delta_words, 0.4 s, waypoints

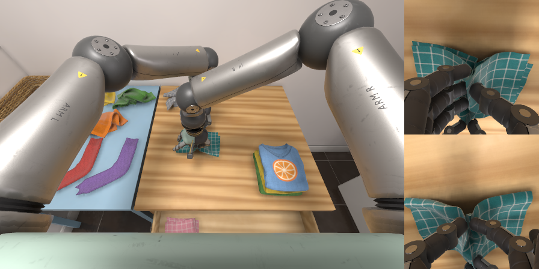R -23 586 358, 1 99 16, -100 0 9, 1, tips 0 -14 143, 23 88 141, 0 5 144, -23 78 145. L -12 579 447, -2 98 -18, 100 0 -8, 0, tips 0 7 143, 23 -10 146, 0 -11 147, -23 -9 146. Base. Head 0 54. Camera 1444, 0 82 58, 100 0 0

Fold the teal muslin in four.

R down 15 close 1t500505498i500500500m500494498r500500500 L right 1 down 10 near 1 tipaway 1t500493497i500500500m500507498r500500500 B500500500 E500500
